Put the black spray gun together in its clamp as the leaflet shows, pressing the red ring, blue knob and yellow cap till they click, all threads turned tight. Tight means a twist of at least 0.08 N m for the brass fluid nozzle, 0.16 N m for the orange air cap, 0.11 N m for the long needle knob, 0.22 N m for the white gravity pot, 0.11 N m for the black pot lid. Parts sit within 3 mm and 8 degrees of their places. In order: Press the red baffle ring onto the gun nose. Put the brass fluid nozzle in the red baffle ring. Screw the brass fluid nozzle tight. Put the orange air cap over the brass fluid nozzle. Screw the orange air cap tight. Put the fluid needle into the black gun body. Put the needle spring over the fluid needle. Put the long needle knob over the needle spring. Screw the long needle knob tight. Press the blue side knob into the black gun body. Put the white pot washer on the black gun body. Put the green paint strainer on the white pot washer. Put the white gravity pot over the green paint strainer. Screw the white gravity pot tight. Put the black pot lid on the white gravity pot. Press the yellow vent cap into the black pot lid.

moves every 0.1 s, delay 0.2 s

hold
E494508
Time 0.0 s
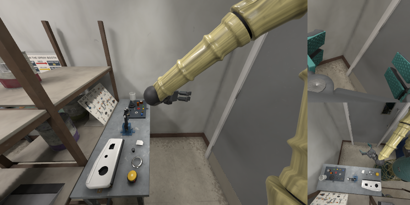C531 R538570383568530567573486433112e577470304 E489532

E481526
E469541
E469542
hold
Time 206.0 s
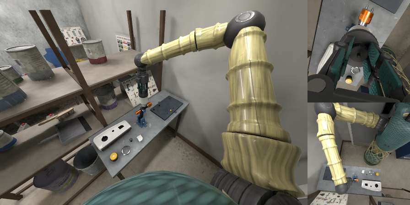C542 R478616407498600498568500427028e578512358 E481542

R500501500500555500500e484477489
R500501500500556501500
R500501500500556501500
R500501500500556500500e474475485
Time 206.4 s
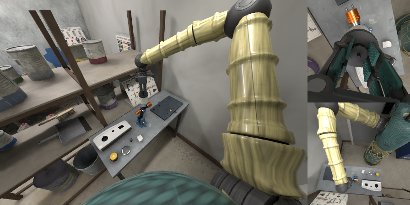C542 R478616407497600500493499400028e571502353 E481542

R500501500500557500500
R500501500500557500500e468476483
R500501500500556500500
R500501500500556500500
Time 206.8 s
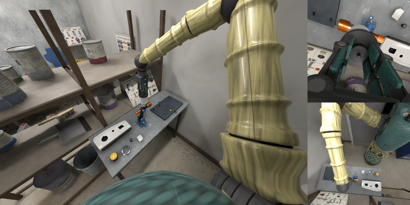C542 R478616407498600502420499439028e558490346 E481542

R500501500500557500500e460480482
R500500500500557500500
R500500500500557500500
R500500500500556500500e457489481
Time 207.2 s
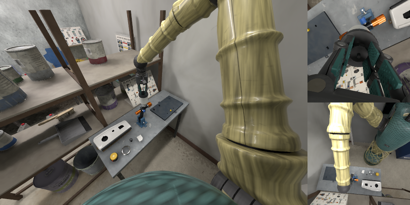C542 R478617407500600502405500530028e541482338 E481542

R500500500500556499500
R500500500500556499500e456495481
R500500500500557499500
R500499500500556499500e456499482
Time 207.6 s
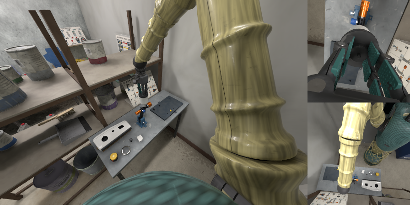C542 R478616407502600500450500586028e523478330 E481542

R500499501500556499500
R500499501500556499500e458504483
R500499501500556498500
R500499501500556498500e459509484
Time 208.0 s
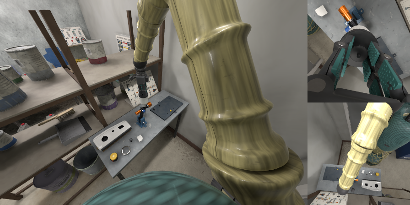C542 R478617407501600499531501595028e506479322 E481542

R500499501500551499500
R500498501500541499500e481506493
R500498501500527499500e495502499
R500499501500514500500
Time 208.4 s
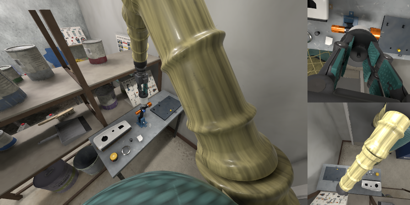C542 R478616407501600497586500550029e494482318 E481542

hold
hold
R500499501500501500516
hold
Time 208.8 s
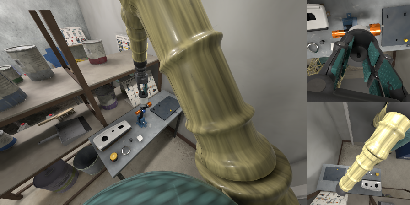C542 R478616407501600497592500540028e494482318 E481542

hold
hold
R500498499
R501487500
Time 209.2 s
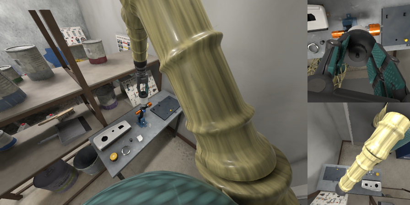C542 R478616408501600497592500539045e494482318 E481542

R506476503500499500481
R523476509
R540488516501498500500
R547513520e529502523
